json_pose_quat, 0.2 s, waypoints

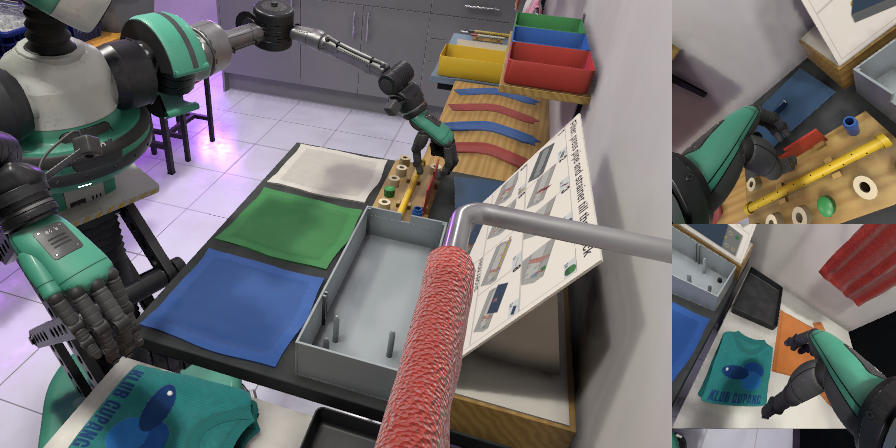R 469 -184 198, -1 -1 -100, 99 14 -1, 96, tips 15 -12 123, 21 106 124, 4 106 125, -13 107 122, -28 104 102. L 452 594 94, 0 0 -100, -92 -39 0, 30, tips 15 -24 124, 24 -69 125, 6 -70 125, -10 -40 66, -21 -39 59. Base. Camera 969 -353 664, -53 63 -57, 75 66 4
{"right": {"position": [0.469, -0.184, 0.198], "rotation": [0.001, -0.657, -0.754, 0.005], "gripper": 0.096, "thumb": [0.015, -0.012, 0.123], "index": [0.021, 0.106, 0.124], "middle": [0.004, 0.106, 0.125], "ring": [-0.013, 0.107, 0.122], "little": [-0.028, 0.104, 0.102]}, "left": {"position": [0.452, 0.594, 0.094], "rotation": [0.001, -0.833, 0.553, -0.002], "gripper": 0.030, "thumb": [0.015, -0.024, 0.124], "index": [0.024, -0.069, 0.125], "middle": [0.006, -0.070, 0.125], "ring": [-0.010, -0.040, 0.066], "little": [-0.021, -0.039, 0.059]}, "base": [0.000, 0.000, 0.000]}

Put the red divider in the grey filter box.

{"left": {"position": [0.452, 0.595, 0.077], "rotation": [0.002, -0.833, 0.553, -0.002], "index": [0.024, -0.070, 0.126]}}
